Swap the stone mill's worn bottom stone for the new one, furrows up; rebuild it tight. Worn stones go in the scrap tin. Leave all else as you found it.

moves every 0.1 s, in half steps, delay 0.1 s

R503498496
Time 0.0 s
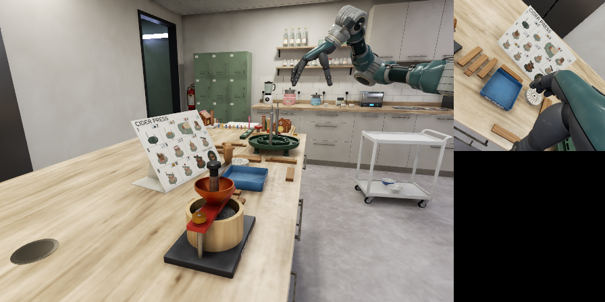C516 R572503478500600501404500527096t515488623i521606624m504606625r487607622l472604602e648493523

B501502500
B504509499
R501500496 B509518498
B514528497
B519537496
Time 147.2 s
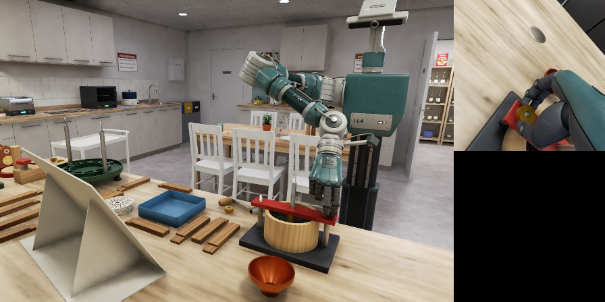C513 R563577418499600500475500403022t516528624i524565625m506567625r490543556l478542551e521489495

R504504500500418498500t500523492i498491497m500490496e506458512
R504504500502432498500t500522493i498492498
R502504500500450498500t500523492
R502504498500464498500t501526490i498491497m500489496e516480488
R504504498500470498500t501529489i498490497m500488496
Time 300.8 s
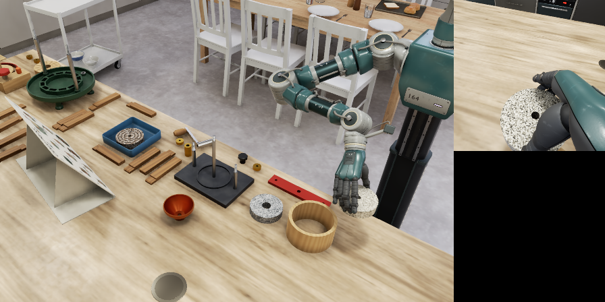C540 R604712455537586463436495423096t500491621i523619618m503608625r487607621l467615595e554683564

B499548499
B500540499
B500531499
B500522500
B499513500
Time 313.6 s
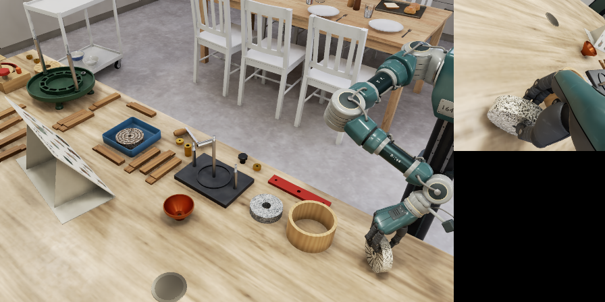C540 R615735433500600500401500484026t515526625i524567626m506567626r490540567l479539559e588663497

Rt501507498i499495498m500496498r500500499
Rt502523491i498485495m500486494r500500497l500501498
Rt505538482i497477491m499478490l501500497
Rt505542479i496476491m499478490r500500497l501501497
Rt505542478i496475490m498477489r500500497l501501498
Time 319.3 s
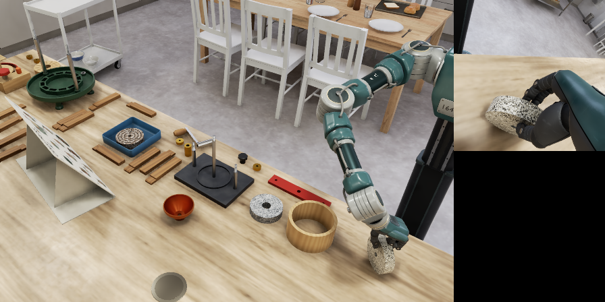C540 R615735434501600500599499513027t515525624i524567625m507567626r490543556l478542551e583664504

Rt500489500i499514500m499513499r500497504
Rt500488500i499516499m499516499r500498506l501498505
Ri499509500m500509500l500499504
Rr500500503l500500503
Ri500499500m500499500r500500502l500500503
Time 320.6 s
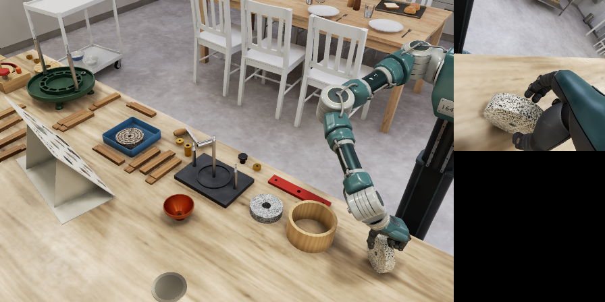C540 R615735434500600500599499513056t515511624i524583625m506583625r490540566l479539559e583664504

R504450499
R504460501e496476501
R502478502
R502492500
hold
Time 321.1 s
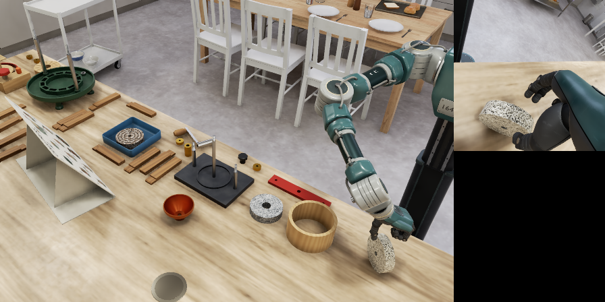C540 R615725434500600500599500513056t515511624i524583625m506583625r490540566l479539560e581658505

hold
Ri500501500
Rt500491501i500512499m500506500r500500503
Rt497474497i499529493m500519497r499505523l501498509
Rt501461488i498537487m499537489r495535546l498514536
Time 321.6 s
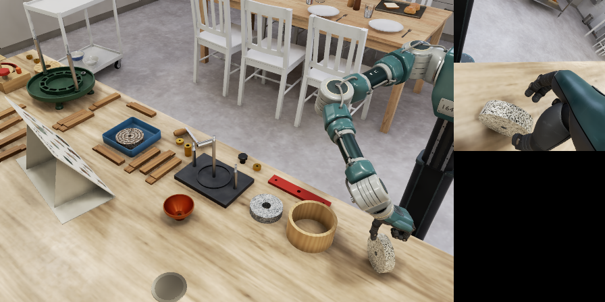C540 R615725434501600500599499513066t514506625i524589625m506586625r490540568l479539560e581659505

Rt501463482i498533484m498536486r494574540l493553543
Rt501476484i498521487m498524489r497582516l490582517
Rt500490491m499514491l492572489
Rt500497496r503519493l497535482
Rr502509495l500510491
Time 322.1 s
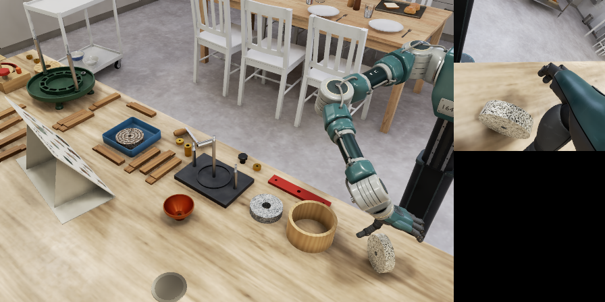C540 R615725434501600500599499513096t515464607i521629607m504627610r486625608l469618591e581659505

Rt489504504i502494507m500494508r500494507l498494506
Rt483509507m500494508r499494507l497494507
Rt484509506i502494506m500494507r499494507
Rt490508504i500493506m500493507r500496505l499498502
Ri500493506m500493507r500498503
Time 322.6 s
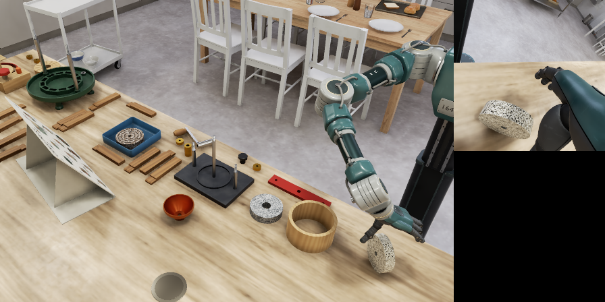C540 R615725434501600500599499513096t498473613i523623615m504623617r486621615l467616594e581659505

Ri500493505m500496505r500498502
Ri500500501m500501502
Rm500503500
hold
hold
R511486505490514499500
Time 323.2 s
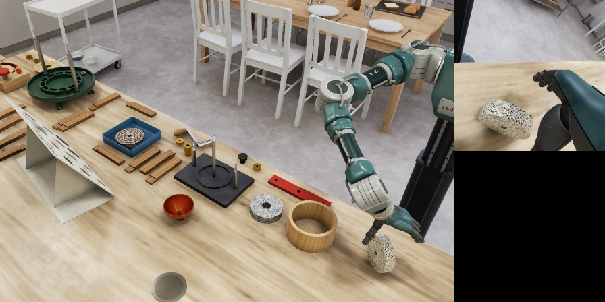C540 R615725434501600500599499513096t496477615i523620617m504621622r486619617l467615594e581659505

R521476507480530499500
R536478513470548500500
R548494516464556503500e461488588
R548510516464556505500e470484577
R542520511465552509500
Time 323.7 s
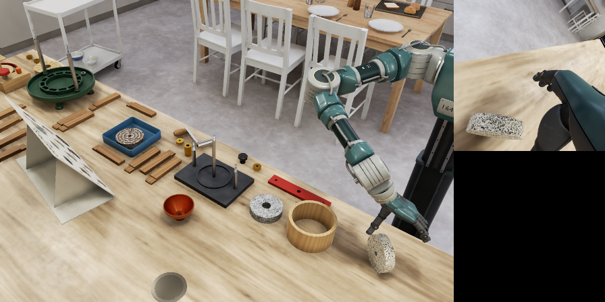C540 R621722435497598482599500484096t496477615i523620617m504621622r486619617l467615594e574656520

R529526506471546510500
R521522505477536507500
R515522504481528507500e496524517
R512520502483526508500e498570529
R510522503483528510500e504600534
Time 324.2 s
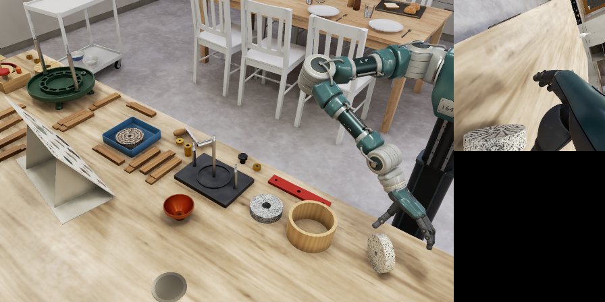C540 R627726436481591462587498451096t496477615i523620617m504621622r486619617l467615594e571653528

R510524501480536515500e518618532
R512536500476544519500e531632522
R514538496473550526500
R513542494474554532500
R516548496474558536500
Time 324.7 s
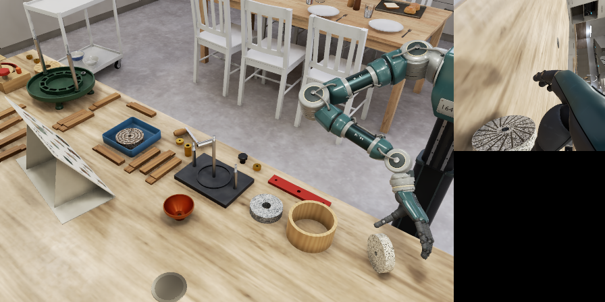C540 R628735437453578458563497423096t496477615i523620617m504621622r486619617l467615594e580689533

R516556496479562539500
R518556496483558539500
R516550496490546532500e586566448
R512536498495530523500
R506518499498514512500
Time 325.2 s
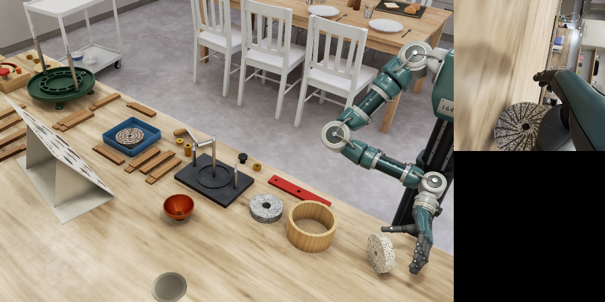C540 R630746437421556477525496403096t496476615i523620617m504621622r486619617l467615594e598709524

hold
hold
hold
R492500501500498502500
R480500501500496502500
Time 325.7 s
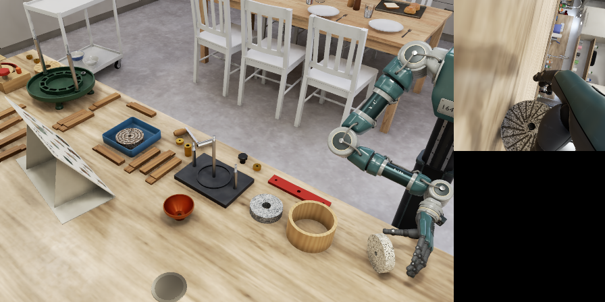C540 R630748437416552482519496402096t496476615i523620617m504621622r486619617l467615594e602711521

R470500500500496500500
R469500498
R473500497500498500500
R477500497
R479500497
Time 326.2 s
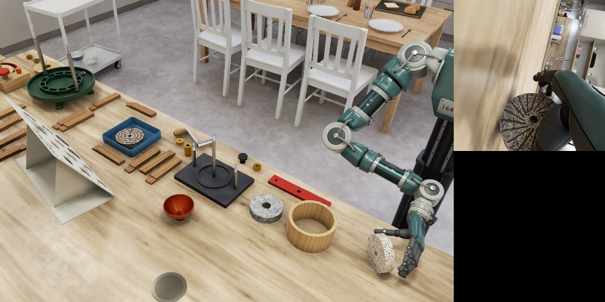C540 R623748437417551480521496402096t496476615i523620617m504621622r486619617l467615594e597708525

R482500498
hold
R498498500
R502498500
hold
Rt501504502m500490503r501492503
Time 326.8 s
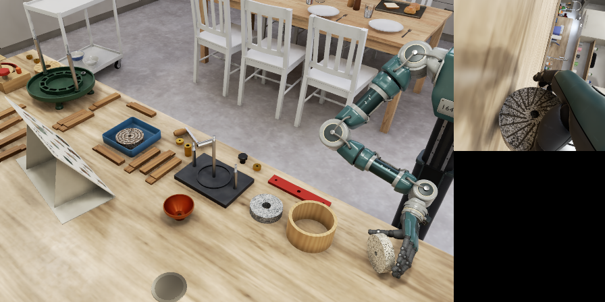C540 R619748436417551479522496402096t496476615i523620617m504621622r486619617l467615594e595707526

Rt502514506m500480505r501484506
Rt504522507m500480504r501480506
Rt505525507m500485502r500484504
Rt504533506m500492499r500484502
Rt501536505m500485500r500480503
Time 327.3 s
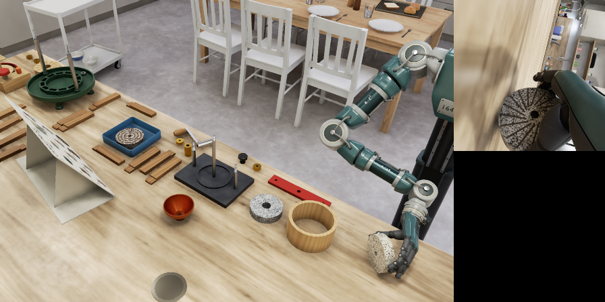C540 R619748436417551479522496402096t500490620i523620617m504606626r487606622l467615594e595707526

Rt500535505m500483501
Rt499533504m500480502
hold
Rr502478503
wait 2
R504486501500502498500
R502468502501504496500
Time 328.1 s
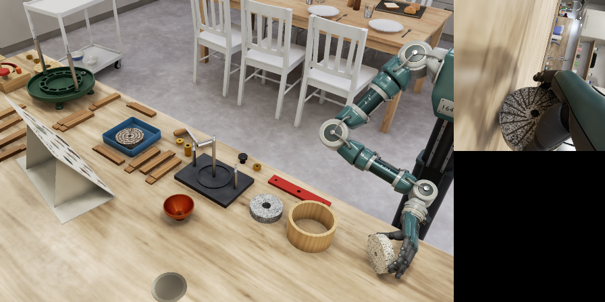C540 R619748436417551479522496402096t499491621i523620617m503608625r485607621l467615594e595707526

R494446501502510484500e483482494
R486430502500518472500e479476495
R478426505501524464500
R475432507501526462500
R473440508499526460500
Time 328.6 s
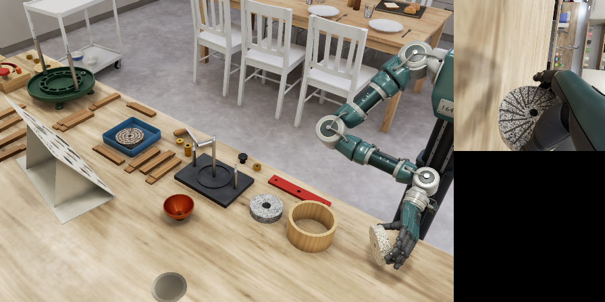C540 R616737437426566490510495401096t503491622i523620617m504608625r486607622l467615594e592703526

R475446507497528458500
R475446507495528458500
R475448507495526460500
R475450509493526461500e484488518
R477452509489526461500e486490520
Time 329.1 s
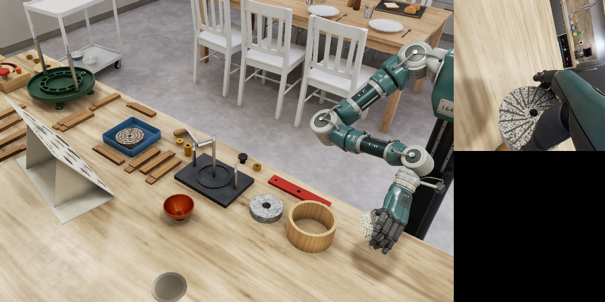C540 R609725439455589502484494401096t503491622i523620617m503608625r486607622l467615594e588700529

R475452509487528461500e489492524
R475452509487528461500e491496525
R473452510485528462500e491498527
R475454511483526462500e492502531
R476454513479526464500e494504535
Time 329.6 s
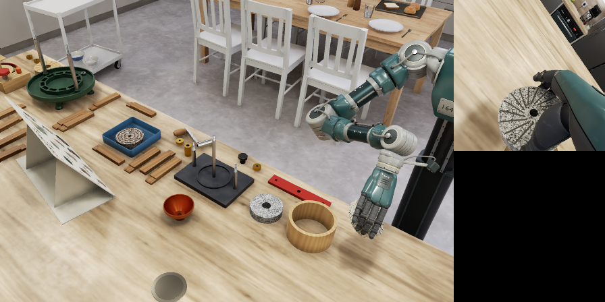C540 R603714442489599498459494409096t502491622i523620617m503608625r486607622l467615594e586699535

R476452513478526467500e497504537
R474452514478526467500
R472450514478528467500
R472446516474528467500
R472444518474526471500
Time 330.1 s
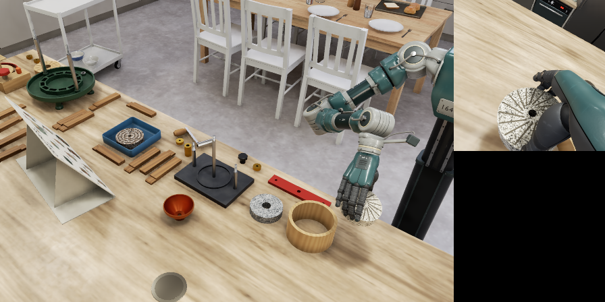C540 R597703444518596478437494422096t501491622i523620617m504608626r485605622l467615594e585700544

R476450515477520477500
R481460511484514484500
R491476505491508491500
hold
R504496501
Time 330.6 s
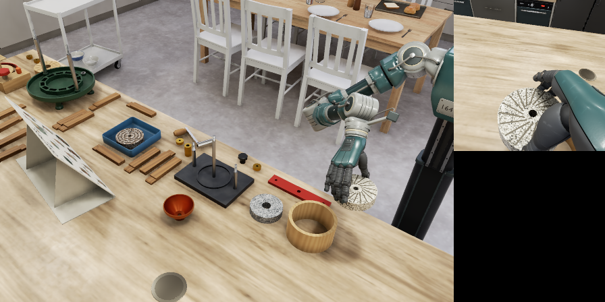C540 R591693447531585458424495435096t500491621i523620617m504608626r484605622l467615594e586702550

hold
R504496501500500502500
hold
B500499500
B500495500
B500490500
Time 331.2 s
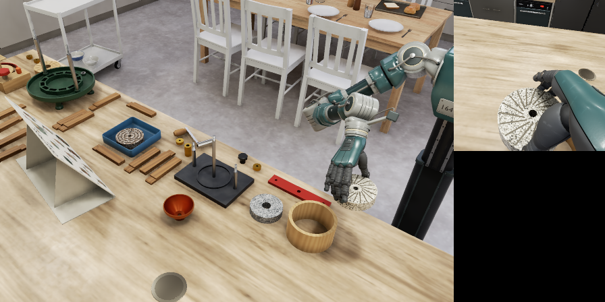C540 R591693447530585458424495435096t500491621i523620617m503608626r484605622l467615594e586702550

B500484500
B501478500
B501473499
B501468499
B500464499
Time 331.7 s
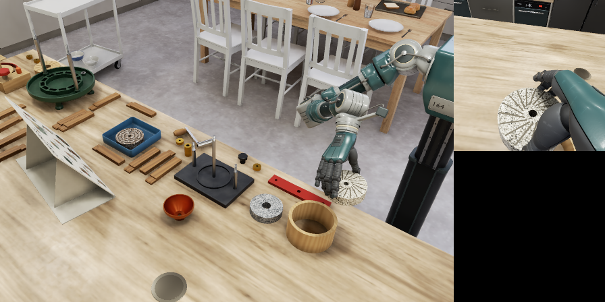C540 R584693452530585458424495435096t500491621i523620617m503608626r484605622l467615594e579702556

B500460500
B501456500
B501453500
B501450500
B501448499
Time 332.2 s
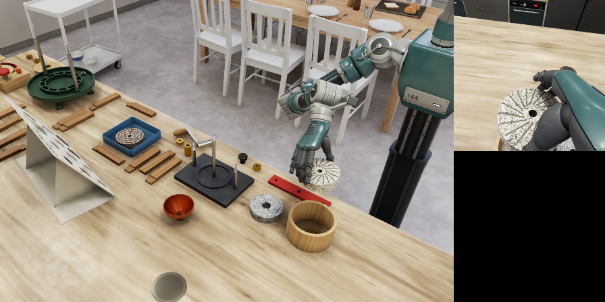C540 R568693465530585458424495435096t500491621i523620617m503608626r484605622l467615594e563702569

B501445499
B501444499
B501443500
B501443500
B501443500
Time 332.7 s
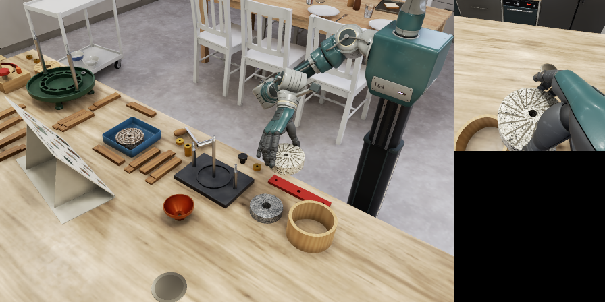C540 R545693482530585458424495435096t500491621i523620617m503608626r484605622l467615594e541702586

B501444499
B501446499
B501448499
B501450500
B501453500
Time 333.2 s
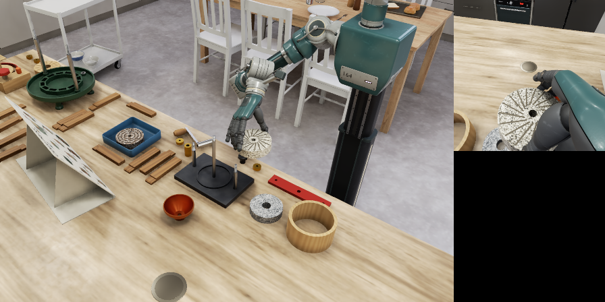C540 R523693500530585457424495435096t500491621i523620617m503608626r484605622l467615594e519702603

B501456500
B500460500
B500465500
B500470499
B501474499
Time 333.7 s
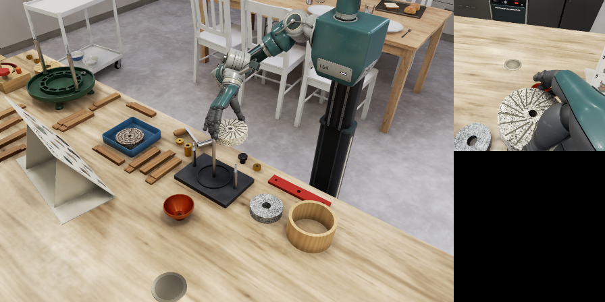C540 R505693514530585457424495435096t500491621i523620617m503608626r484605622l467615594e500702618

B501479500
B501484500
B500490500
hold
hold
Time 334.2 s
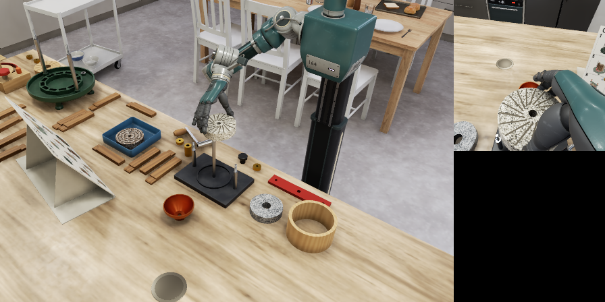C540 R498693519530585457424495436096t500491621i523620617m503608626r484605622l467615594e494702623

hold
hold
hold
hold
hold
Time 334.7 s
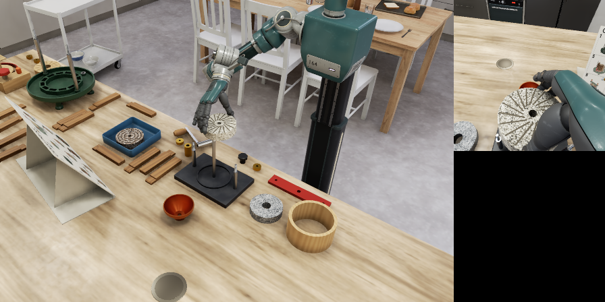C540 R498693519530585458424495435096t500491621i523620617m503608626r484605622l467615594e494702623

hold
hold
R497504504499502504500
R491514507497502506500
R489518509497502506500
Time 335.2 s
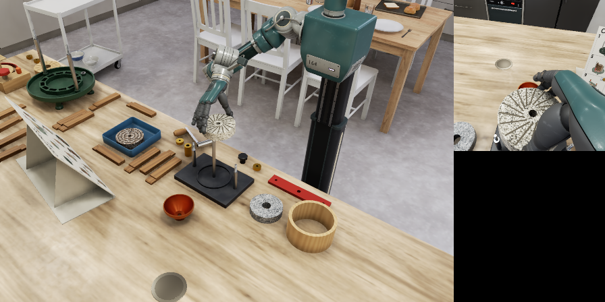C540 R497694520528586457423493436096t500491621i523620617m503608626r484605622l467615594e494702624

R491514509497502506500
R495508505497502504500
hold
hold
R504494501
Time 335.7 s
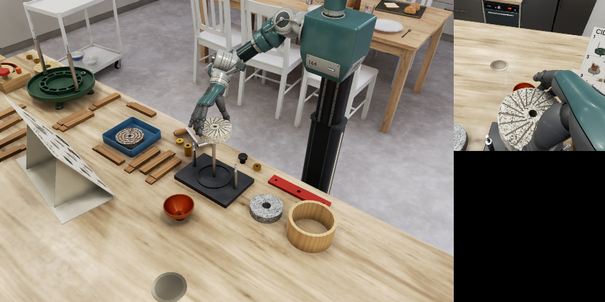C540 R495697521525585454423489437096t500491621i523620617m503608626r484605622l467615594e496704629

hold
hold
hold
R506494501
hold
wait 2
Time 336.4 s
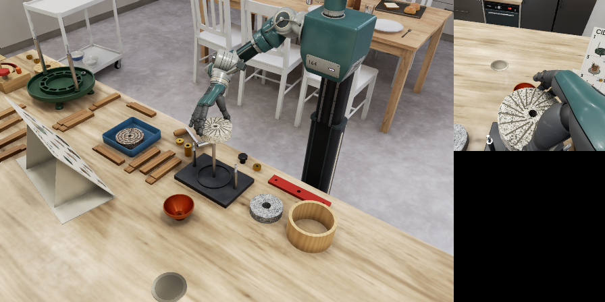C540 R495697521525585454423489437096t500491621i523620617m503608626r484605622l467615594e496704629

R499502504498500502500
R495508507499500504500
R497516506499500504500
R501520504
R502526502
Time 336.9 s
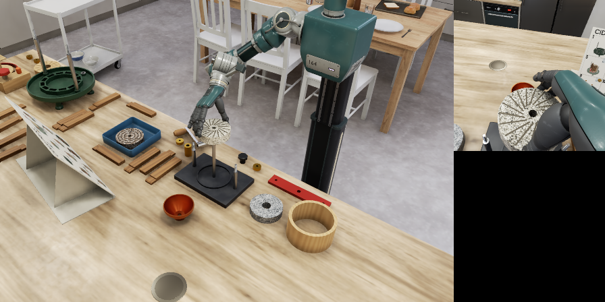C540 R494700522524585453423487437096t500491621i523620617m503608626r484605622l467615594e497705631

R502528502
R504534501
R504542501
R504560499
R502574498
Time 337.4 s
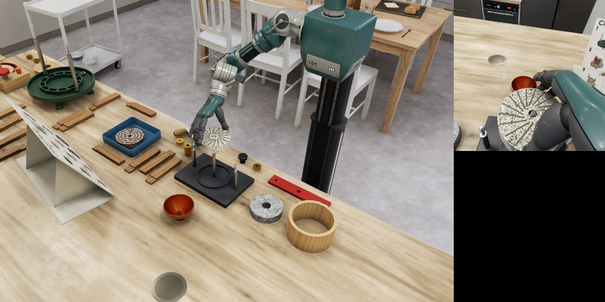C540 R494710522524585454423487437096t499491621i523620617m503608626r484605622l467615594e500708635

R502582500
R502582500
R504582499
R504578499
R504568498498502500500
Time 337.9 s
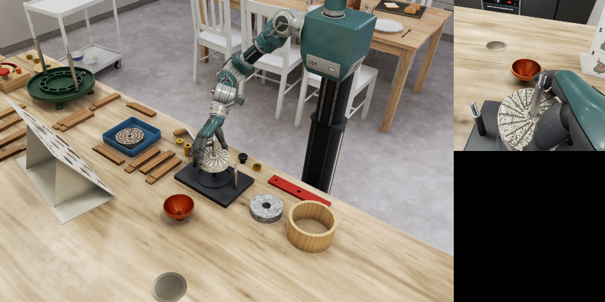C540 R494732522523586454423487437096t499491621i523620617m503607626r484605622l467615594e508713640

R502556500e515510508
R502542500
R502530498
R502520500
R502516498
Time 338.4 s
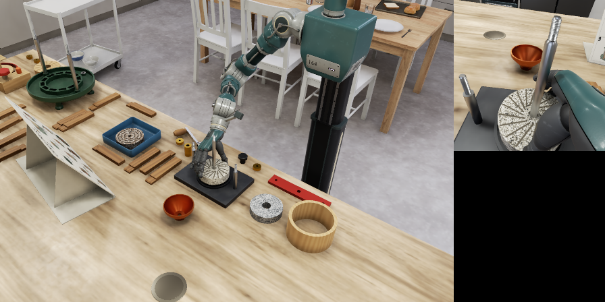C540 R494745522523585453423487438096t498491621i523620617m503607626r484605622l467615594e512717642

R502508498
hold
hold
hold
Rt499508502m500510498r499507498
Rt501484494m500517495r497519492
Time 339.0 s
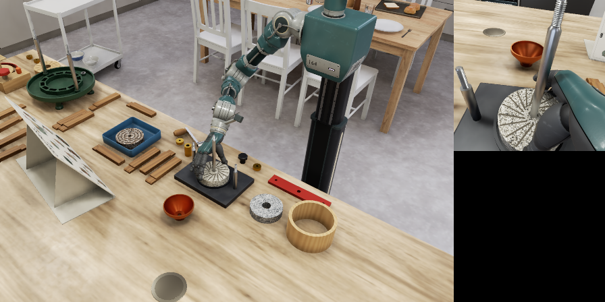C540 R494747522523585453423487438096t498490621i523620617m503607626r484605622l467615594e513717642

Rm500520493r497519492
R502500498m500515495r498516492
Rm500502500r502502499
Rm501496502r504497502
Rm501494502r504495503
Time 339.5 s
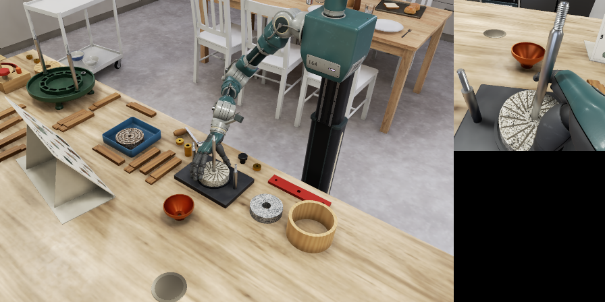C540 R494747521523585453423487438096t499476616i523620617m503628620r482625613l467615594e513717642

Rr502496502
Rr501498501
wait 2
R502480502
R502460502
R502432502
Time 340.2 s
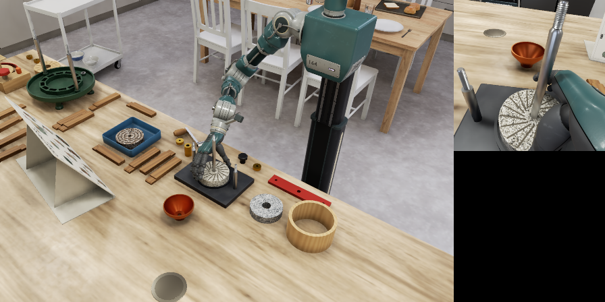C540 R494746522523585453423487438096t499476616i523620617m504622622r486620617l467615594e513717642

R504416501
R504402499
R504402499
R502400500e459468479
R504402501
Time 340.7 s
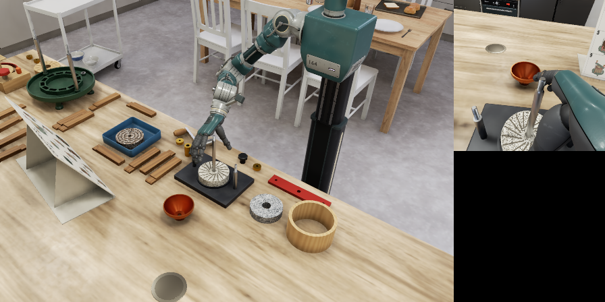C540 R494725522523585453423486438096t499476616i523620617m504622622r486620617l467615594e506713639

R502402502
R504410501502498500500
R504428499
R504450499
R504476499
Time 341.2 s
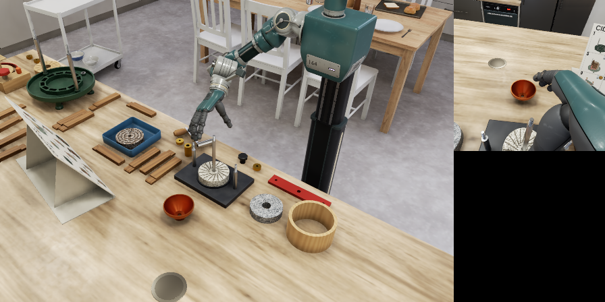C540 R494702522523585454423487438096t499476615i523620617m504622622r486620617l467615594e498706632

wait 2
R502498500
hold
Rt502500501i500498502m500499501r501498501
R504500501t507504504i501493504m501495502r500480504l501492506
Rt512507506i501489506m502490503r502440495l506460512
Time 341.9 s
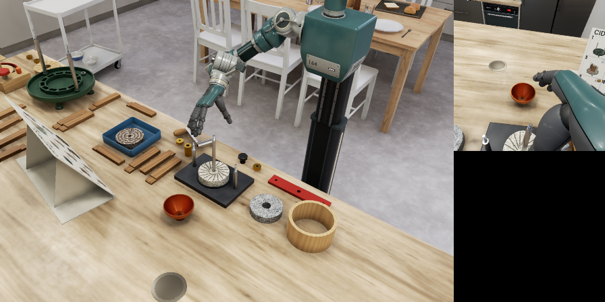C540 R494699522524585454423487437096t501479617i523619618m504622622r486618617l467615594e496704631

Rt513507504i501488505m502487502r503426465l511431493
Rt509507504m501489501r504445447l510436465
Rr502479456l506465456
Rl502491472
Rl501499491
